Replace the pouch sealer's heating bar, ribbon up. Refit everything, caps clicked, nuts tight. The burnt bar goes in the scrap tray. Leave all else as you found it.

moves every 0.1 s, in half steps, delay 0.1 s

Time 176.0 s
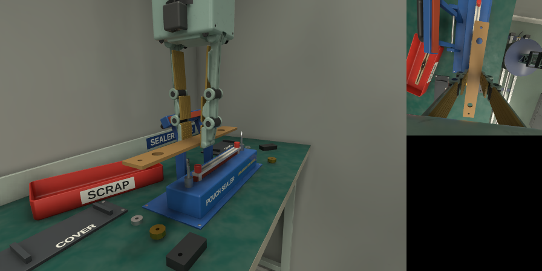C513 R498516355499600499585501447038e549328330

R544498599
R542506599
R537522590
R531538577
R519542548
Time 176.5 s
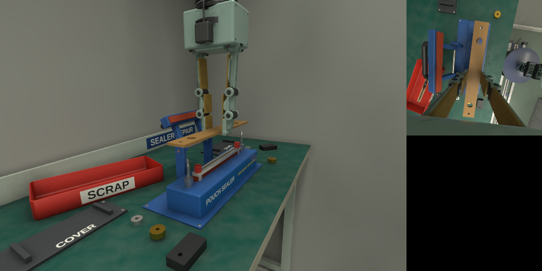C513 R509518379499600498584500447038e556330346

R509534521
R503520504
hold
hold
hold
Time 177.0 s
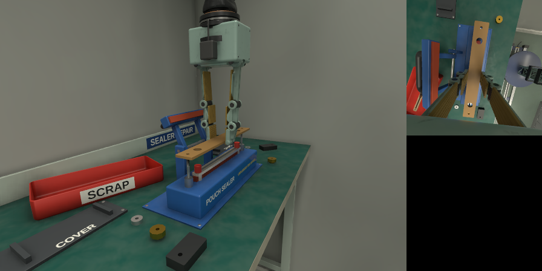C513 R511524384500600500585500447038e553334352

hold
R498502502
R498504502
R500510500
R500514500
R500518500
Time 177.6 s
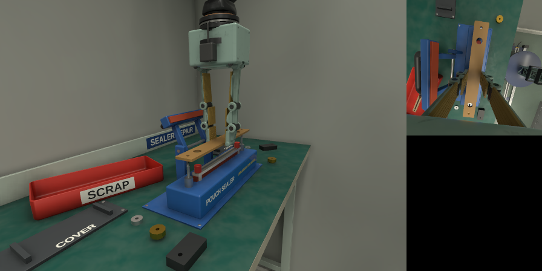C513 R511526384500600500585500447038e552335353

R500520500
R500518500
R500516500
hold
R500504500
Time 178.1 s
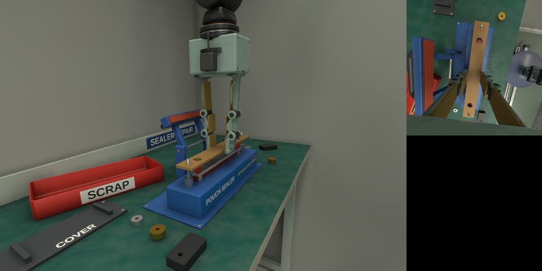C513 R511530384500600500585500447038e550338355

hold
hold
hold
R500510500
R500520500
R500526500
